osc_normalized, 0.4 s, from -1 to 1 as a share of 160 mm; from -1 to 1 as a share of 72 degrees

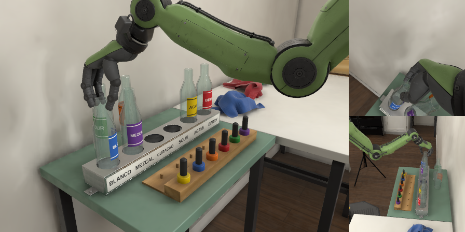R 657 -134 1021, 5 19 -98, 97 -22 1, 29, tips 15 24 124, 21 67 125, 4 69 124, -13 65 122. Base. Camera 330 396 1237, 27 -88 -38, -96 -29 -1

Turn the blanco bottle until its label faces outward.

[-0.006, 0.011, -0.013, -0.296, -0.023, 0.416, 0.32, 0.000, 0.000, 0.000, 0.000, 0.025, 0.000, 0.000, 0.017, 0.010, 0.000, 0.043, 0.000, 0.000, 0.000, 0.000]
